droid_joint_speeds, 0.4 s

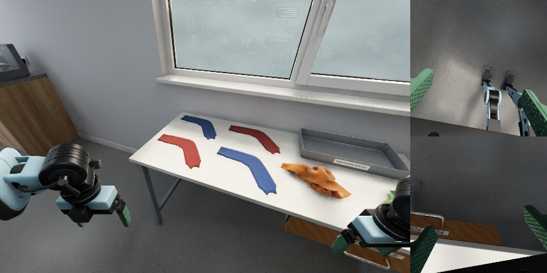R joints 26 73 -12 128 74 -96 40, 339 -396 924, 0 0 -100, 0 100 0, 110. L joints 105 61 -91 124 -95 87 -117, 394 271 959, 0 0 -100, 0 -100 0, 110. Torso joints 464. Base. Head 0 35. Camera 165 0 1399, 82 0 -57, 0 -100 0

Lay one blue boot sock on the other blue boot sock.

[0.44, -0.08, -0.19, -0.06, 0.11, -0.22, 0.03, 0.00, -0.02, 0.64, 0.01, 0.08, 0.02, -0.04, -0.57, 0.00, 0.000, 0.000, 0.000, 0.000, 0.00, 0.00]
